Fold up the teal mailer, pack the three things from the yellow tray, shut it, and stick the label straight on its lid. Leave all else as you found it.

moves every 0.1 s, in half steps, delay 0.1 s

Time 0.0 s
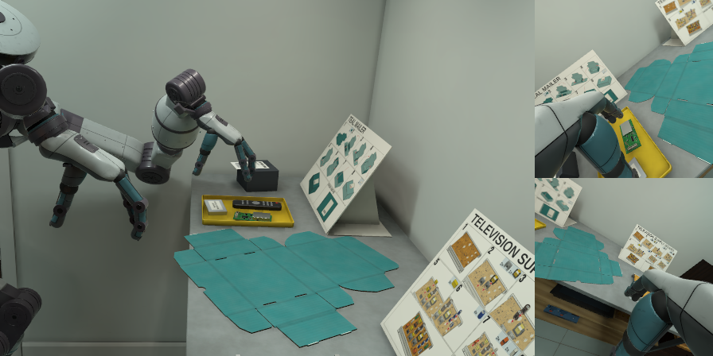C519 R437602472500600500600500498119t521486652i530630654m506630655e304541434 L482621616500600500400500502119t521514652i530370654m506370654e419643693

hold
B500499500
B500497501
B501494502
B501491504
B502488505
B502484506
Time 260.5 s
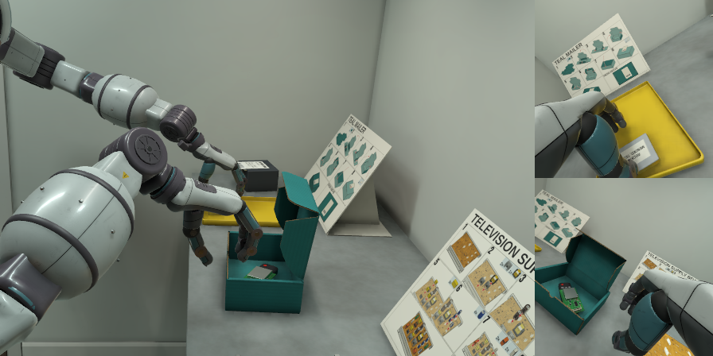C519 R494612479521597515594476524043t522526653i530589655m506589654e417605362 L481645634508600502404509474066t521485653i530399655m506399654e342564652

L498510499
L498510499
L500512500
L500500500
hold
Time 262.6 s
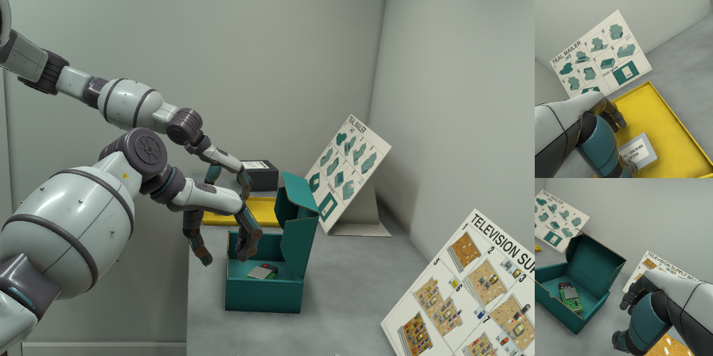C519 R494612479521597515594476524043t522526653i530589655m506589654e417605362 L487647635508600502404509474067t521486653i530399655m506399654e347568651

Lt501498500
hold
hold
L500490500500500500500t501498501
L500480500
L491470498498500509500t500500501
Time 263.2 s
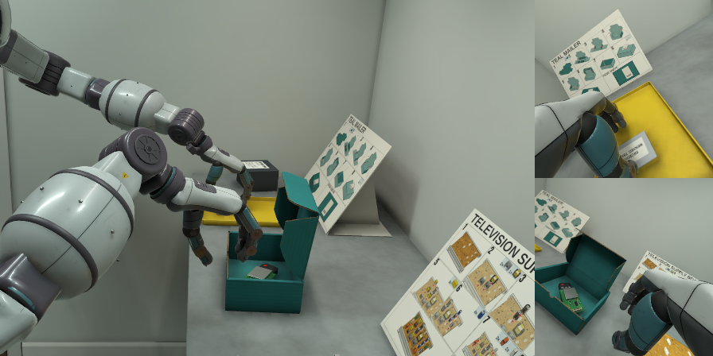C519 R494612479521597515594476524043t522526653i530589655m506589654e417605362 L487646635508600502404509474065t522484653i530399655m506399654e347567651

L482472493496500517500
L485478493
Lt499501500
L500500500499500502500
L502500501
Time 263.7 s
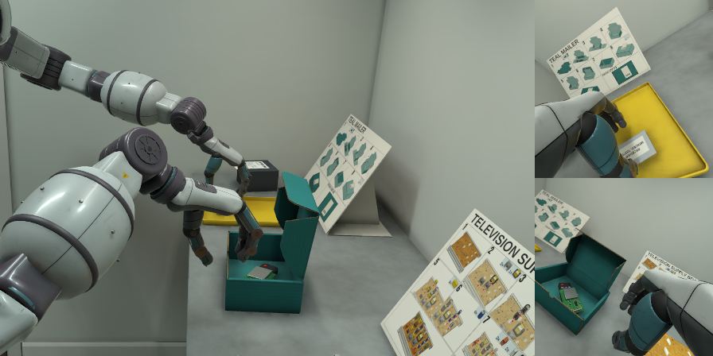C519 R494612479521597515594476524043t522526653i530589655m506589654e417605362 L484641634501600501404501474065t522485654i530399655m506399654e347564652

hold
hold
hold
L498500499
hold
hold
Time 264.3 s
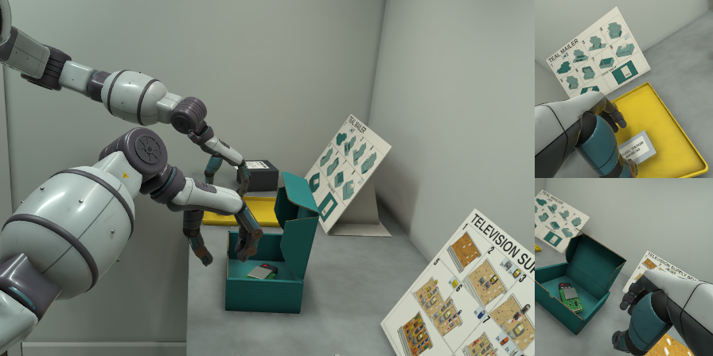C519 R494612479521597515594476524043t522526653i530589655m506589654e417605362 L484641634500600500404500474066t521485654i530399655m506399654e347564652

hold
Le500508497
Le495524491
Le491540485
Le491548480
Le490552477
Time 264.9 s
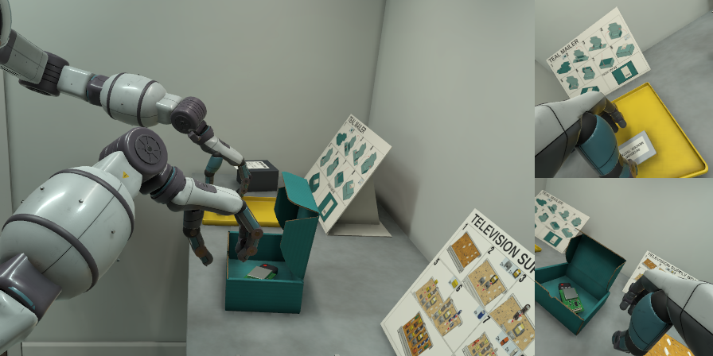C519 R494612479521597515594476524043t522526653i530589655m506589654e417605361 L484641634500600500404500474066t521485654i530399655m506399654e346571649

L501498498e492554475
Le494556472
Le495560468
L503496500e498560465
Le499564460
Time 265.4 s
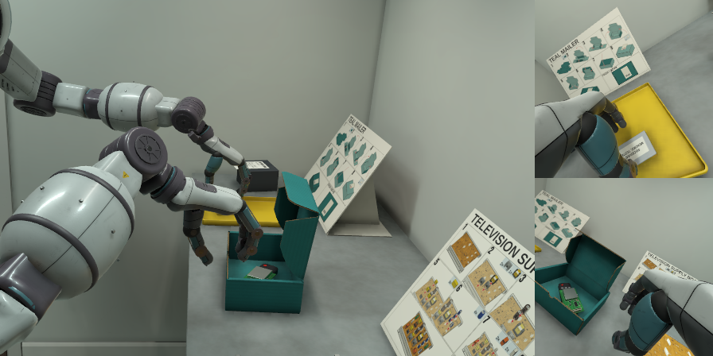C519 R494612479521597515594476524043t522526653i530589655m506589654e417605361 L484641634501600500404500473066t521485654i530399655m506399654e344585642

Le501566457
Le504566454
Le508568449
Le511566445
Le514566442
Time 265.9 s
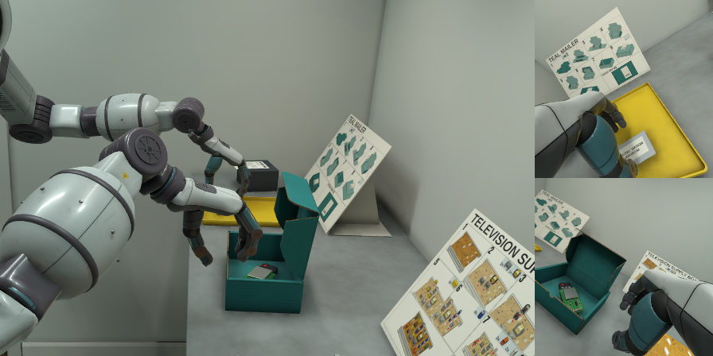C519 R494612479521597515594476524043t522526653i530589655m506589654e417605361 L484641634501600499404500473066t521485654i530399655m506399654e344602630

L502500501e518564437
Le522562435
L503498500e526558433
L501500498e528556430
Le532554428
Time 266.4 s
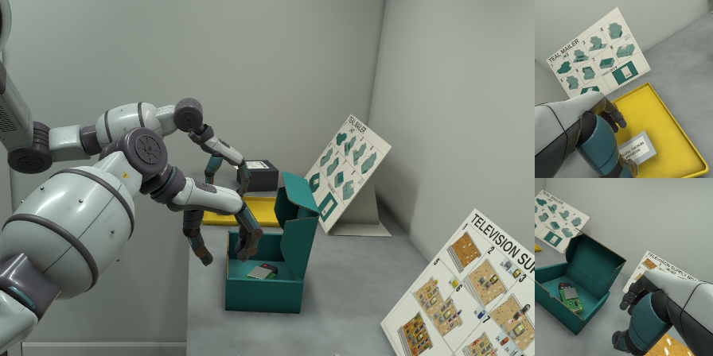C519 R494612479521597515594476524043t522526653i530589655m506589654e417605362 L484641634500600499404500473066t521485654i530399655m506399654e350618613

Le535548428
Le539546426
Le543540424
L503498500e546536424
Le548530425
